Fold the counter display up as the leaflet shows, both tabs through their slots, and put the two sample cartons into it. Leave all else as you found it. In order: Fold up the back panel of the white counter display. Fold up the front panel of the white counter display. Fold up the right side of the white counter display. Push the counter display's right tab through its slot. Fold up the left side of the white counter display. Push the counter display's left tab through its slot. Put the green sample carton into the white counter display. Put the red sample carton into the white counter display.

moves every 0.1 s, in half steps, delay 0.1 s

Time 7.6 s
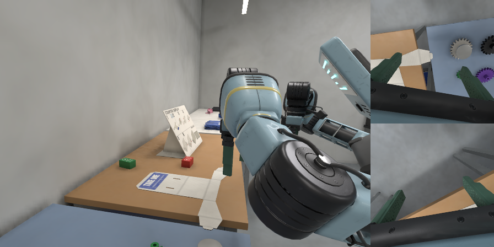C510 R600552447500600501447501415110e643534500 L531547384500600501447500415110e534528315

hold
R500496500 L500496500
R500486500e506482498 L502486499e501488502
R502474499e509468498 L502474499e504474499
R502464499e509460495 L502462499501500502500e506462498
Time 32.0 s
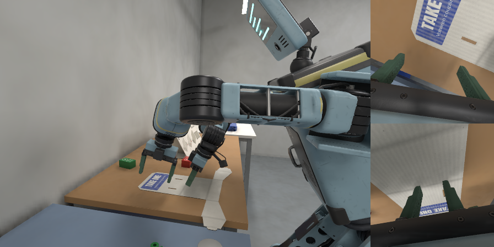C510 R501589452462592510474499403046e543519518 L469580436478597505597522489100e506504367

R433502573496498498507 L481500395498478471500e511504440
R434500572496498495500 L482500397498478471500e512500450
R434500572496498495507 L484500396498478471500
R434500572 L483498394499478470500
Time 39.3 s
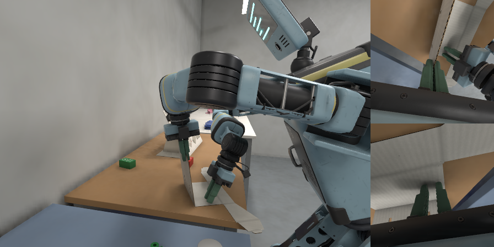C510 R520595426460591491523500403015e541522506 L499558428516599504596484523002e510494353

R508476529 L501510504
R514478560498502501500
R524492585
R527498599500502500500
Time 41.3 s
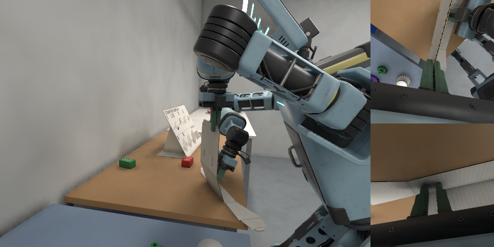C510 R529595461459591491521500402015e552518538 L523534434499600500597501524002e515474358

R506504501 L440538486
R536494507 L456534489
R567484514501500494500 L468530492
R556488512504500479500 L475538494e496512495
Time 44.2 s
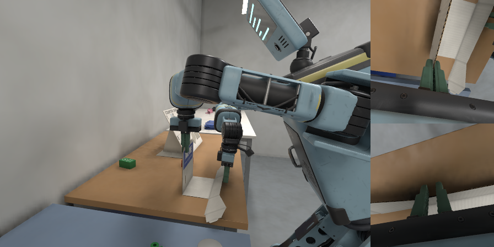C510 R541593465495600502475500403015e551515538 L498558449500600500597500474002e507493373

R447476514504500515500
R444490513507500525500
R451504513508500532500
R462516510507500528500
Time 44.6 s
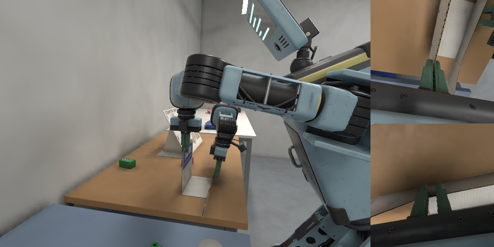C510 R531588468485599504476500403015e552511539 L498558449499600500597501474002e508493374

R469524506504500515500
R472526507
R471522508
R475514507
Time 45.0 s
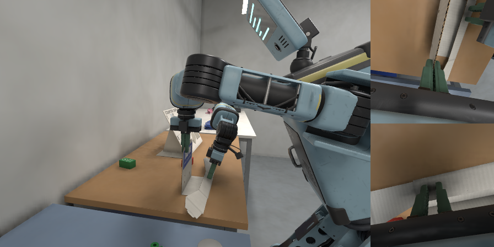C510 R524592469472596507476500403015e551513538 L498558449499600500597501475002e508493374

hold
R510492497499500498500
R535468490498500494500
R560450499495506484500
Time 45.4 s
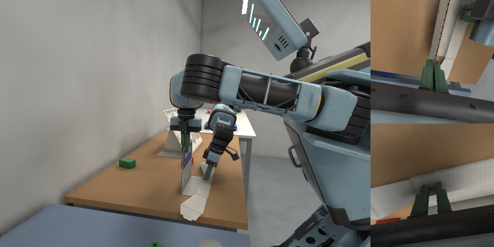C510 R522593470473596507476500403015e551513538 L498558449499600500597501474002e508493373

R570440518492518473500
R567444536489542473505e534470550
R554456546488572481500e540478555
R541468549491592489508e542490553 L502506499e501496502
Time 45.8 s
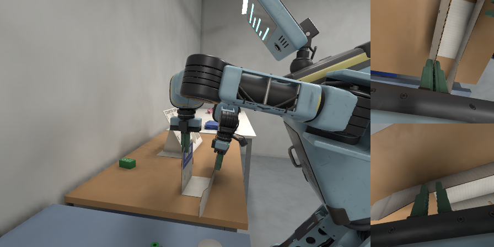C510 R536582473488599504461499408016e556507545 L498558449499600500597501474002e508493373

R532472551494600492500e543492548 L502504496
R528474549494600492503 L501502489
R527476547493600495500 L500502480
R523480545495600497504 L500504480
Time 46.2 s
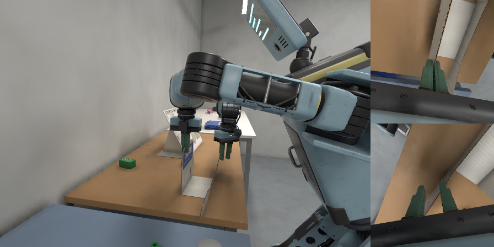C510 R544575484497600503410498456027e565506556 L498558448500600500596500474002e508492373

R516484543496600495500e547496537 L500506487
R509490544496600495500e543492529 L499508496
R501492543499600498500
R496496544499600498505
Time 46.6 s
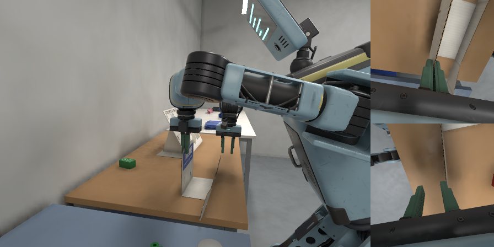C510 R547571493500600500405500530031e576505565 L498558446500600501596500474002e508492370

R493500543500598497500
R491500543502598499500e532498518
R489500541502600499500e531496516
R488502537500600500504e528502513
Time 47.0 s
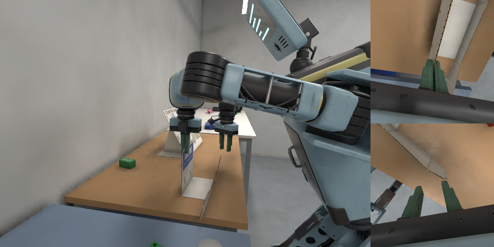C510 R546571503500600500450500587036e585506570 L498558446500600500596500474002e508492371

R488504533500600500500e524504511
R485508527502600499500e512504506
R482510519502598499500e505508503
R480512513500598500500e500508500
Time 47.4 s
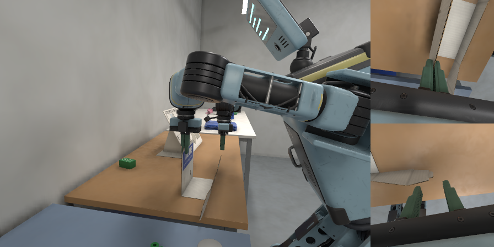C510 R544572510500600500523500597040e590506572 L498558446500600500596500474002e508492371

R477514510500600500500e492504496
R479516509502600499500
R479516506502600499500
R484512505500578500500
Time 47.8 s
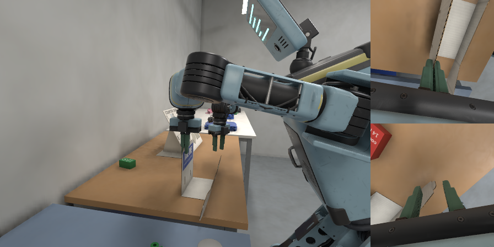C510 R540574513500600500583500556040e589508572 L498558446500600500596500474002e508492371

R491506505500538500500
hold
hold
hold
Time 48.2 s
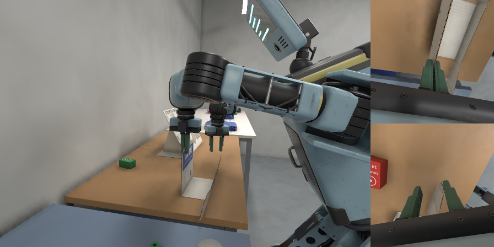C510 R537576514500600500597500523040e588509572 L498558446500600500596500474002e508492371

R512508496500526500497
R525514493500554500494e511504504
R531516494500564500500e516506508
R526518495500560500486e512506506
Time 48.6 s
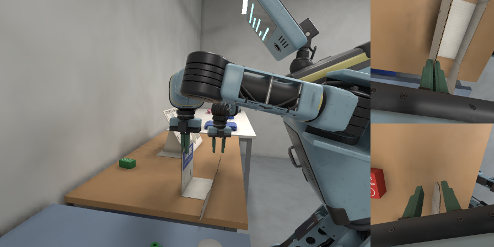C510 R541578513500600500600500498034e589510572 L498558446500600500596500474002e508492371

R518530496499538498500
R504534499500512500489
R500524500
R499508498500500500492
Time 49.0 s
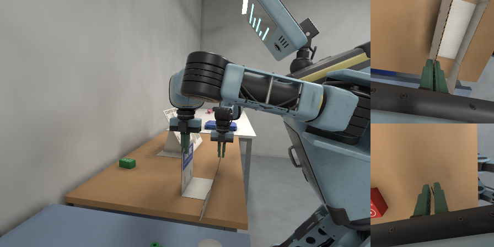C510 R544584512500600500597500476009e590512573 L498558446500600500596500474002e508492371

hold
R498500501500496500500
R496500501500474500500 L500508497
R493500501500450500500
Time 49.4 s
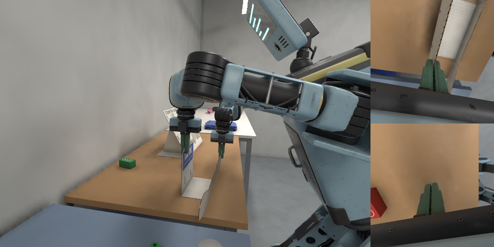C510 R544584512500600500598500479001e590513573 L498558446500600500596500474002e508492371

R489500499500426500500
R488500497500408500500e489492496
R485500494500398500500e485488494
R487502493500392500500e484490492
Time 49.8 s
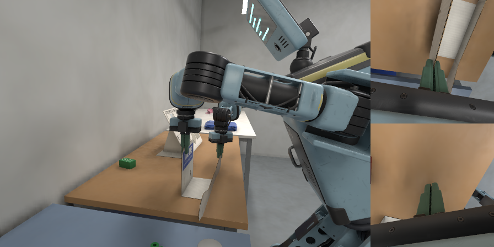C510 R542584512500600500593500537001e589512572 L498558446500600500596500474002e508492371

R489502489500388500500e485496494
R493502488500388500500e485494494
R494500487500388500500e485490494
R497500487500390500500e488494494
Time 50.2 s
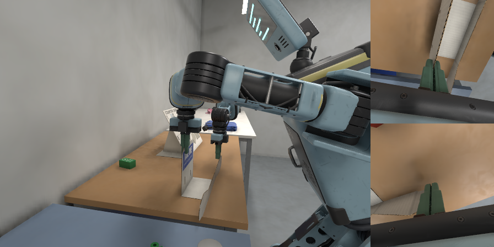C510 R539584509500600500536500593001e585511570 L498558446500600500596500474002e508492371

R500500490500396500500e491496495
R503502490500408500500e492492496
R503502495500444500500e496496498
R503500500500480500514
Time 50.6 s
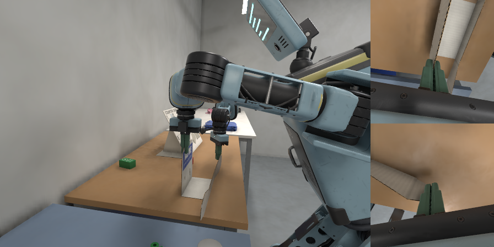C510 R539584506500600500466500594001e582509568 L498558446500600500597500474002e508492371

R501500502499498498512
R500500500
hold
R498494501
